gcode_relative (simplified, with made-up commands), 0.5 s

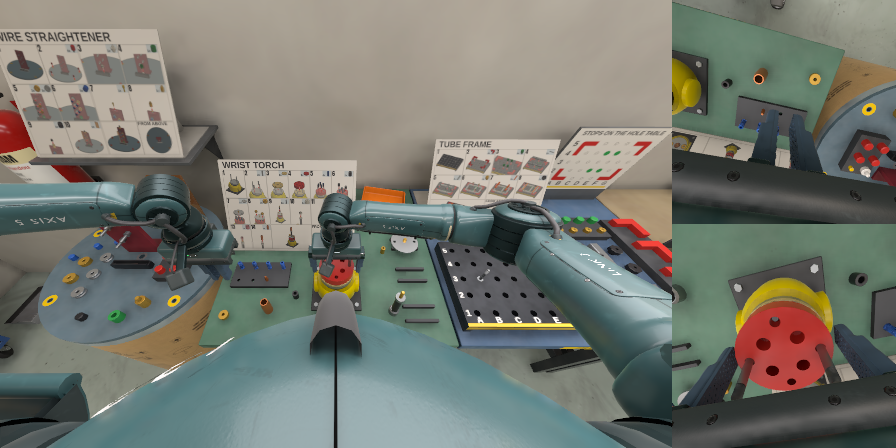R 414 -2 122, 1 0 -100, 1 100 0, 104. L 342 243 218, 0 0 -100, -1 100 0, 14. Base. Head 0 49. Camera 107 0 644, 66 0 -75, 0 -100 0

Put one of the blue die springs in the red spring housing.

T1 G91 G1 X0.3 Y0.1 Z9.8 A0.0 B0.0 C0.0 S103.5
